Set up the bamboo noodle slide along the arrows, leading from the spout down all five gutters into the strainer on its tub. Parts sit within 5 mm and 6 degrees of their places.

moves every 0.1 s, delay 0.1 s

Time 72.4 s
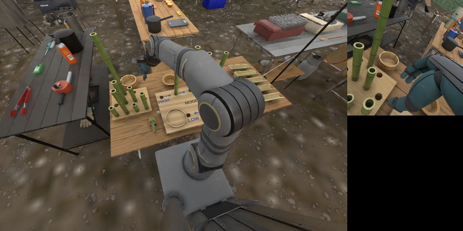C559 R461596369472595490464500593040t513513604i518565605m503565605e523542282 E483559

R501525501e500526500
R501525501e500526500
R500525501e500526500
R500523500e500526500
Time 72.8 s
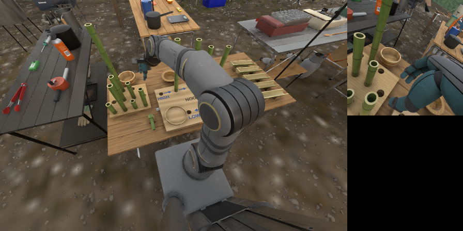C558 R462598370472595489463500593040t513513604i518565605m503565605e526544284 E483559

R500519500e500526499
R501513500e500519499
hold
hold
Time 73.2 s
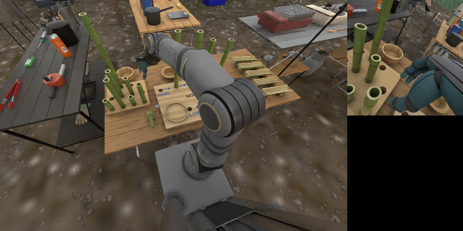C559 R462595367472595490464500593040t513513604i518565605m503565605e524543280 E483559

hold
R499500500
R492496498
R483491494500499501500
R470484489499498502500
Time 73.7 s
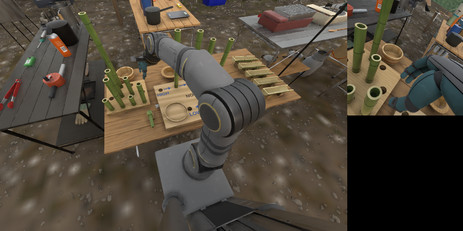C559 R462596371472595489464500593040t513513604i518565605m503565605e525546285 E483559

R461479484499498502500
R451475481499497503500
R446473479498497503500
R445474478498497504500
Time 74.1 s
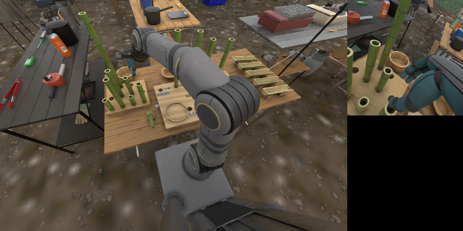C559 R450590366470595488461500592040t513513604i518565605m503565605e524546287 E483559

R447477479498497504500
R454485482
R463494485499498503500
R475504490499498503500
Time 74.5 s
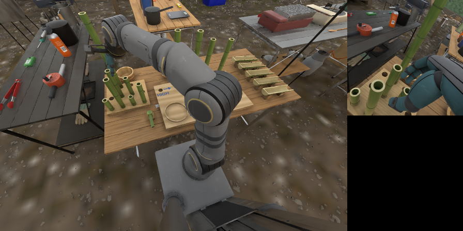C559 R433583360467593485459500591040t513513604i518565605m503565605e519548292 E483559

R485512494
R493511498
hold
R500502500
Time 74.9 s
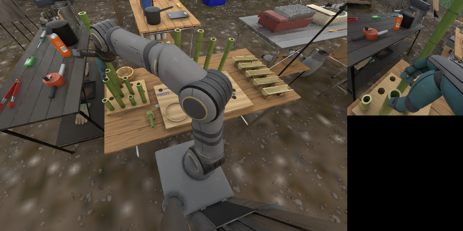C559 R425584356465592483457500590040t513513604i518565605m503565605e517548294 E483559

hold
hold
R502511501
R503524502
R503540502
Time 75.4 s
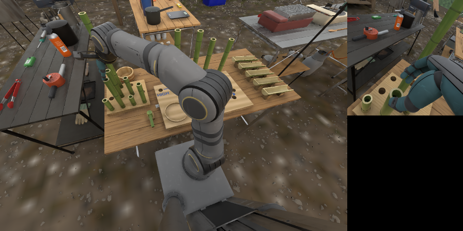C559 R424585356465592483457500590040t513513604i518565605m503565605e517548294 E483559

R502550502
R501554501
R501551501
R500540500
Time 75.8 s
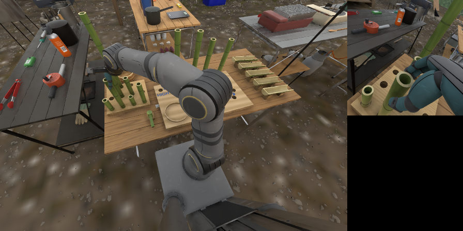C559 R425601356465592483457500590040t513513604i518565605m503565605e517549295 E483559

R499528499
R499515499
hold
hold
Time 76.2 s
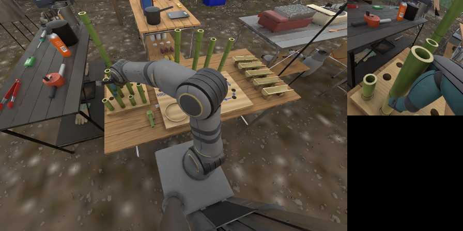C559 R424613356465592483457500590040t513513604i518565605m503565605e515550296 E483559

Rt500503500i500498500m500498500
Rt500505500i500495500m500496500
Rt500505500m500496500
Rt500504500i500495500m500496500
Rt500504500i500496500m500496500
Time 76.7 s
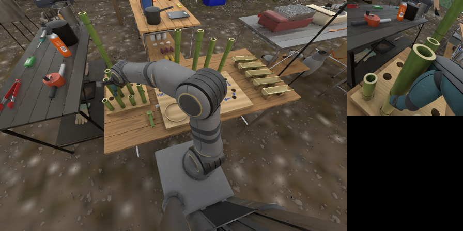C559 R424613356465592483457500590033t513516604i518561605m503562605e515550296 E483559

Ri500496500m500496500
Rt500504500i500496500m500496500
Rt500504500i500496500m500496500
Rt500499500i499500500m500496500
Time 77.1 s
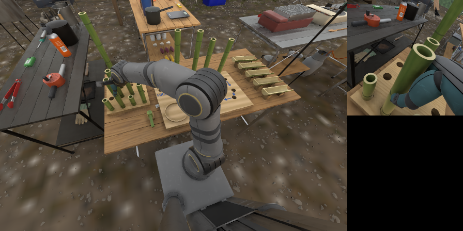C559 R424613356465592483457500590026t513519604i518558605m503558605e515550296 E483559

Rm500496500
Rt500506499i499496499m500499500
Rt501514497i500492498m500499499
Rt500512498i500494499
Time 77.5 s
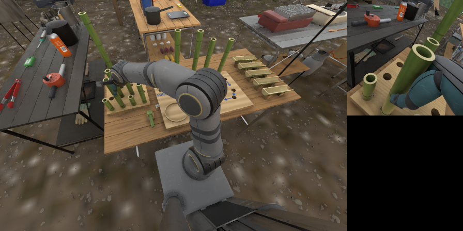C559 R424613356465592483457500590024t513519605i517556605m503555605e515550296 E483559

Rt501511498i500493499m500498499
Rt501511497i500492498
Rm500497499
hold
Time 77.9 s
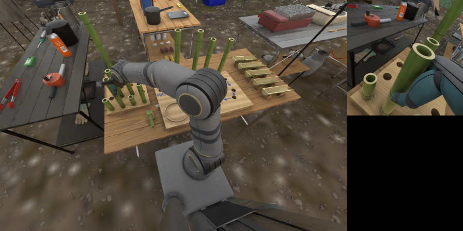C559 R424613356465592483457500590022t513522604i518556606m503556605e515550296 E483559

hold
R501491500
R501482500t501512497i499491497
R502473500
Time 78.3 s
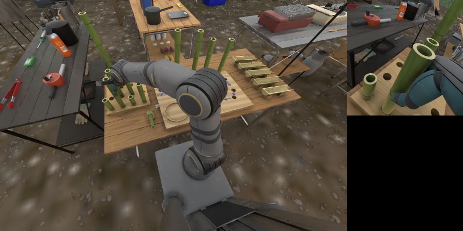C559 R424612356465592483457500590022t513521604i518556605m503556605e515549296 E483559

R504470498499502501500t501513497m501497499
R511472493499505501500t502514496i499490497m501496498
R519475486500509502500t502516496i500489497
R531481481500512502500
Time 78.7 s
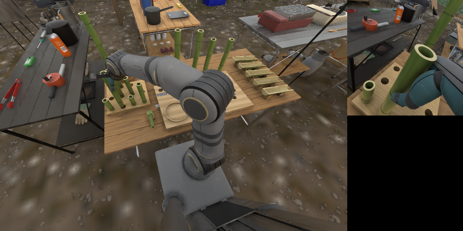C559 R426602355464592484460500592021t513522604i517556605m504555605e517548293 E483559

R542486478500514502500m500496499
R553491484499514502500t502515496i499489497
R560495492499515502500
R564498502500515502500
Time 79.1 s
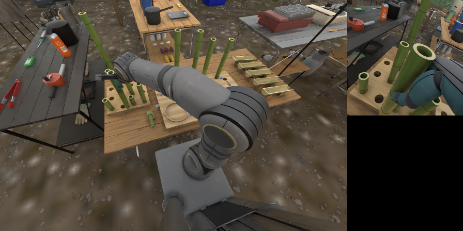C559 R440598349459591490475499597021t513522604i518556605m504556605e525545279 E483559

R567499509500515501500
R568499514500515501500
R568499517500514501500
R568499518500514502500
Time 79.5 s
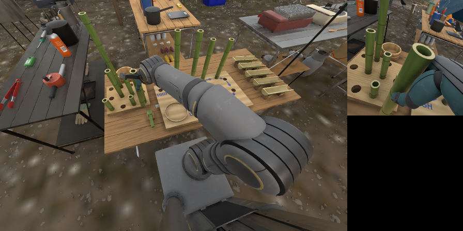C559 R462597352456590498492498600021t513522604i518556605m504556605e533546265 E483559

R567499519500514502500
R567499519500515502500
R566499520500515501500
R566499520501515501500
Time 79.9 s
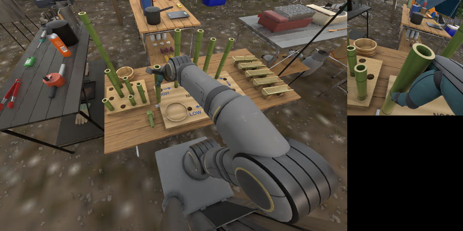C559 R482597357454589505507498600021t513522604i518556605m504556605e537548258 E483559

R566499520501515501500
R566499521501515501500
R565499522501515501500
R565499524501515501500
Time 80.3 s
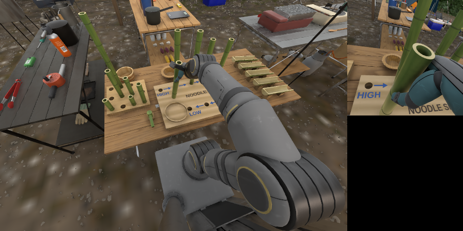C559 R507596365454587515526498597021t513522604i518556605m504556605e538549255 E483559

R564500525501515501500
R564500526501515501500
R563501527501515501500
R563500527501515501500
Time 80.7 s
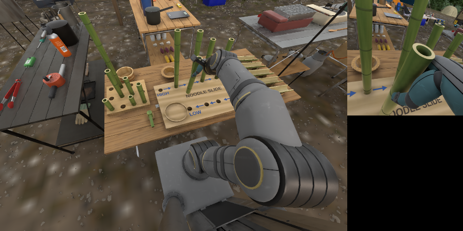C559 R529596374455586523542497591021t513522604i518556605m504556605e537548260 E483559

R563500528502515501500
R563499528502515501500t503515496
R562499528502515501500
R562499528502515501500
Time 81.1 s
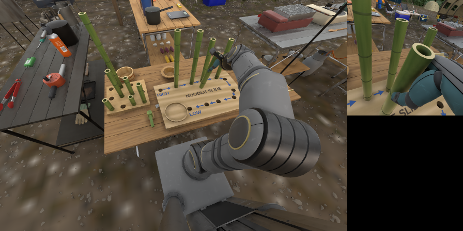C559 R548596382458585531556497583021t513522604i518556605m504556605e536546269 E483559

R561499529502515501500
R561499529502515501500
R561499530502515501500
R558501532502516500500
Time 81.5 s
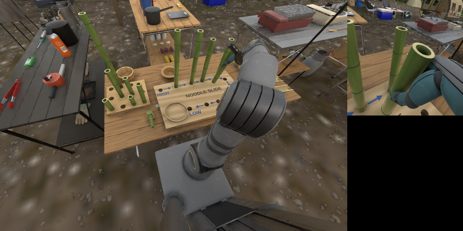C559 R571596393463584540571497571021t514522604i518556605m504555605e533546285 E483559

R553504534502516500500
R542508533503515500500
R531513530503513501500
R519517522502511501500e499515530
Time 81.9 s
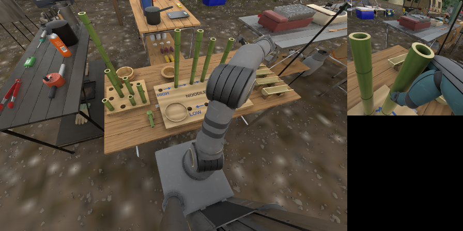C559 R589597404471583548582496557021t514522604i518556605m504555605e532550303 E483559

R510518515501508501500e497511520
R504513507e497506510
R501507503501502500500
hold
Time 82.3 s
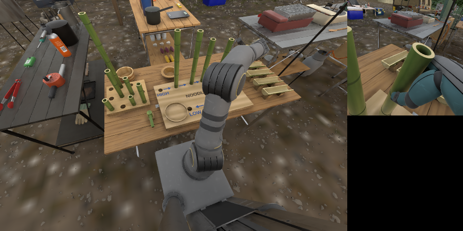C559 R593603409474582551587496550021t514522604i518556605m504555605e532555311 E483559

hold
R500500500
hold
R500502500500500499500
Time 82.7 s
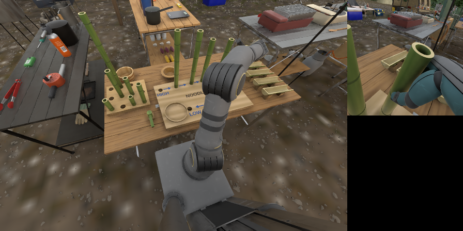C559 R593603409475582552587495549021t514522604i518556605m504555605e532555311 E483559

R500507499500501498500
R499510499501501498500
R500509499
R500505500498500499500
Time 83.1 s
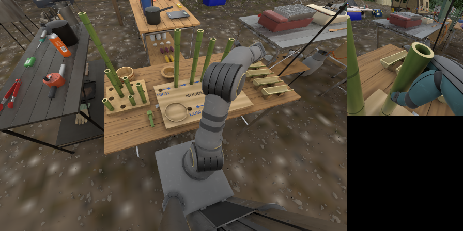C559 R593605409477582552587494549021t514522604i518556605m504555605e532555311 E483559

R500502501494500498500t500515496i499488496
R499501502492500498500
R499502502
R499502504496500499500
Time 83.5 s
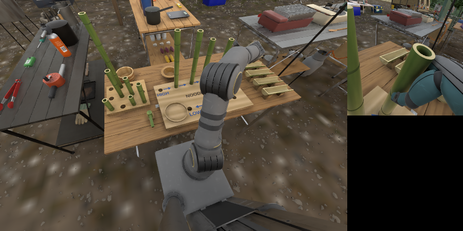C559 R593607409478585548587495549021t513522604i517556605m504555605e531556313 E483559

R497501510494499498500
R495501515491500497500
R494502518489500496500
R495506515491500497500
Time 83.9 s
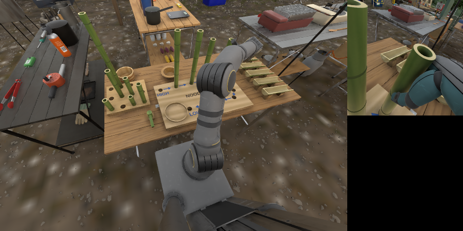C559 R592607412480589541587497550021t513522604i517556605m504555605e530558317 E483559

R497510509
R499512504498500499500
R500510501
R500507500
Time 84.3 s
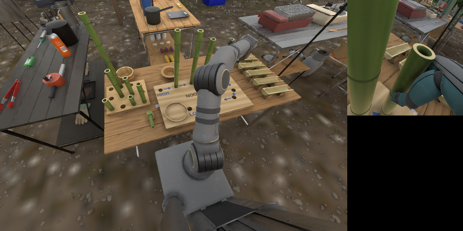C559 R591611415482592535587498550021t513522604i517556605m504555605e529563322 E483559

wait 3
Rt502512497i500492498m500497499
Rt500504499i500497499m500499499
Rt500499500i500501500m500501500
Rt500499500i500501500m500501500
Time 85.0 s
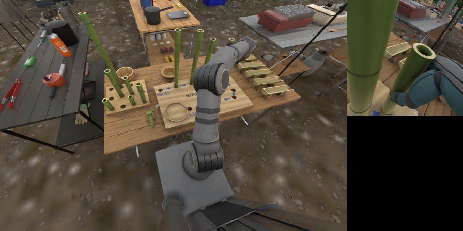C559 R591612415482592535587498550021t513522604i517556605m504555605e528563322 E483559

Rt500498500i500502500m500502500
Rt500498500i500502500m500503500
Rt500494500i500506500m500506500
Rt500494500i500507500m500508500
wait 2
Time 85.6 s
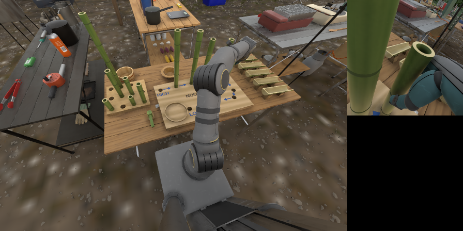C559 R591612415482592535587498550034t513515604i518563605m504562605e528563322 E483559

hold
Rm500500501
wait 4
R499500500
hold
hold
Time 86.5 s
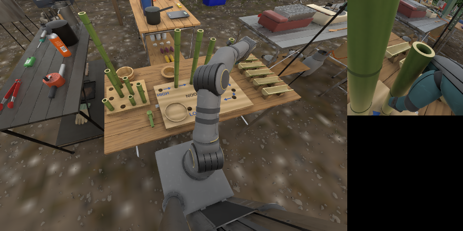C559 R591612415482592535587498550039t513513604i518565605m503565606e528563322 E483559

hold
R501490498
R502479497
R502467497
R501461498
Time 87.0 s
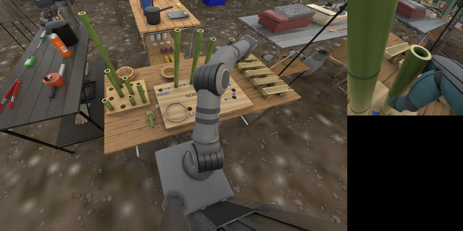C559 R591609414482592535587498550039t513513604i518565605m503565606e528562322 E483559

R505463493500498500500
R508470486500496500500
R509478478500493500500
R504484473500491500500
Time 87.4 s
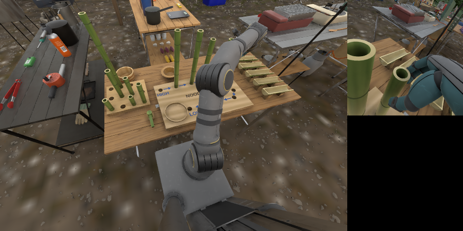C559 R592597412482592535586498551039t513513604i518565605m503565606e530560319 E483559

R491489472500490500500
R478493473499489500500
R461497477499488501500
R448499480499487501500
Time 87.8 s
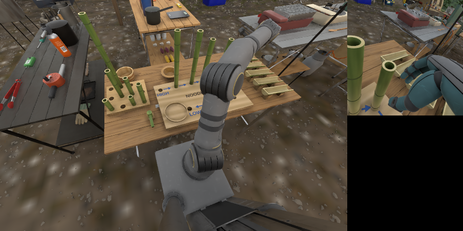C559 R590593403478592533580498560039t513513604i518565605m503565606e530554310 E483559

R439500483499486500500
R434500486500485500500
R432501487499485500500
R431502488499485501500
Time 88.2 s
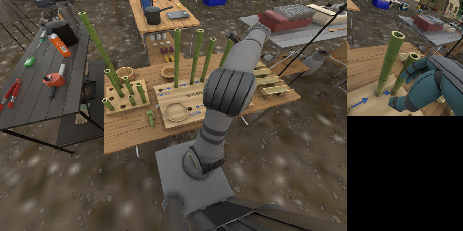C559 R571593396473592528569498572039t513513604i518565605m503565606e529547294 E483559

R431502487499485501500
R431501486500485501500
R432500484500484500500
R432499482500484500500e518502477
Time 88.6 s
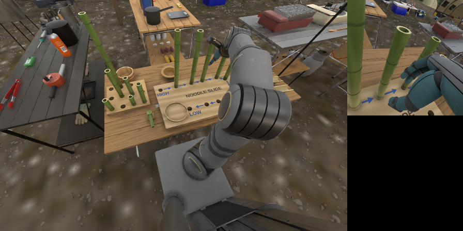C559 R551593392469592524557498582039t513513604i518565605m503565606e535545281 E483559

R432498480499484500500
R433498479499484501500
R434499479499484501500
R434500480499484501500
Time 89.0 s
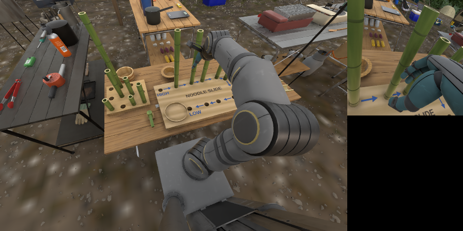C559 R525593385465592517539498592039t513513604i518565605m503565606e540546274 E483559

R433501481499484500500
R432501483500484500500
R431501488500484500500
R430501492500484501500
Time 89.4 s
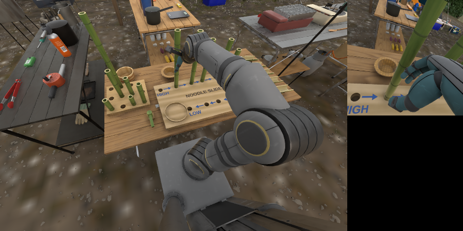C559 R502593378463592509521499598039t513513604i518565605m503565606e540546273 E483559

R430500497499484501500
R430497499499484501500
R430495500500484500500
R430492501500484500500
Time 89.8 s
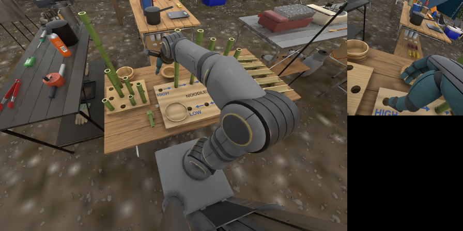C559 R478593376461592501503500600039t513513604i518565605m503565606e533545279 E483559

R430491501500485501500
R430489502500485501500
R431487502500486501500
R431486503500486501500
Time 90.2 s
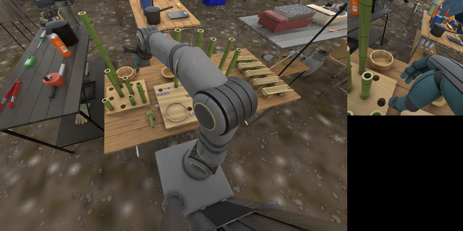C559 R454590375462592494485500599039t513513604i518565605m503565606e521546287 E483559

R433486503500486501500
R437488502500486501500e457523527
R446493502500487501500e463524525
R455499501500488501500
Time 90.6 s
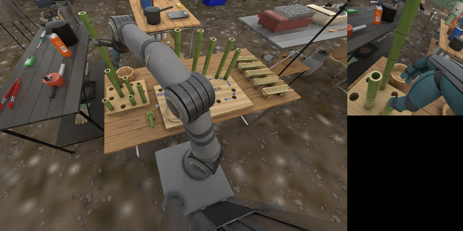C559 R431586376463592488469500595039t513513604i518565605m503565606e507552296 E483559

R470507501500491501500
R482513502500494501500
R492511501
R497506501500498500500
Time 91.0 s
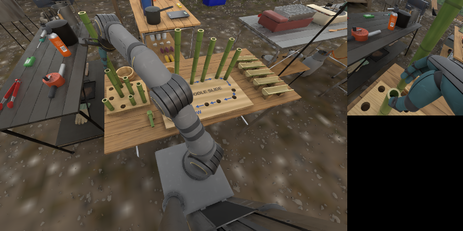C559 R419586376465592484458500591039t513513604i518565605m503565606e499558302 E483559

hold
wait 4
R502499500
R502499501
hold
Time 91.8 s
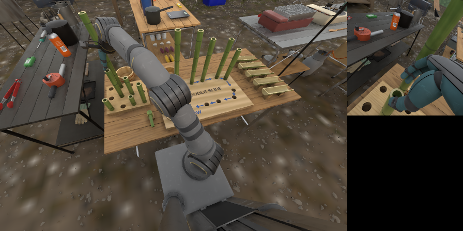C559 R418589376465592483456500590039t513513604i518565605m503565606e498559303 E483559

hold
hold
R502511501
R503523501
